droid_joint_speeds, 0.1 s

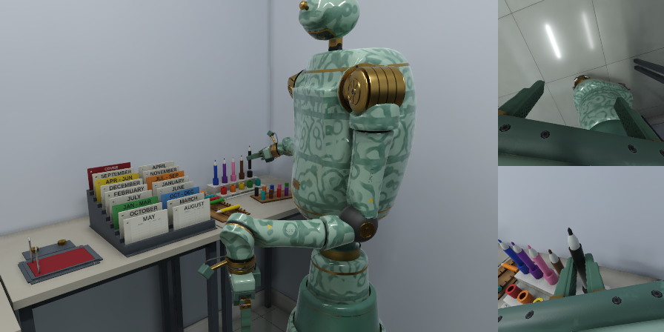R joints -21 19 79 77 109 -60 -57, 148 -753 944, 83 -47 -31, -49 -87 0, 15. L joints 2 -1 2 98 39 -119 38, 355 247 775, 0 0 -100, 0 -100 0, 110. Torso joints 412. Base. Camera 474 1032 1321, -17 -96 -23, -98 18 -1

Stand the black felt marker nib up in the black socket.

[0.08, 0.01, 0.01, -0.17, 0.06, -0.04, -0.18, 1.00, -0.01, 0.00, 0.00, 0.01, 0.00, 0.00, 0.00, 0.00, 0.000, 0.000, 0.000, 0.00]
